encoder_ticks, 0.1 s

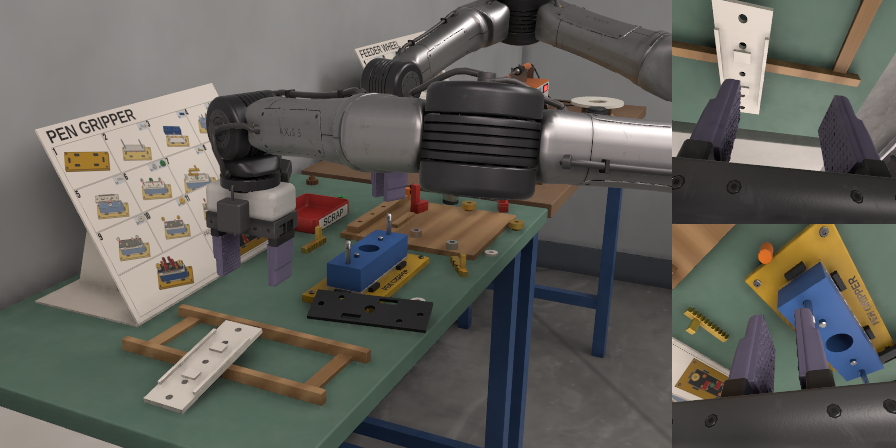R joints 111 40 -119 103 102 -72 12, 527 -210 122, 1 0 -100, -71 71 -1, 19. L joints 100 27 -106 71 102 -83 114, 644 188 138, 0 0 -100, -95 31 0, 62. Torso joints 286. Base. Camera 379 1118 518, 16 -93 -32, -99 -17 0
3311,2506,694,3222,3211,1232,2186,19,3187,2360,845,2858,3211,1105,3342,62,286,0,0,2048

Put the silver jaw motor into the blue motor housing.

3326,2587,666,3253,3194,1228,2164,19,3187,2360,845,2858,3210,1105,3342,62,286,0,0,2048
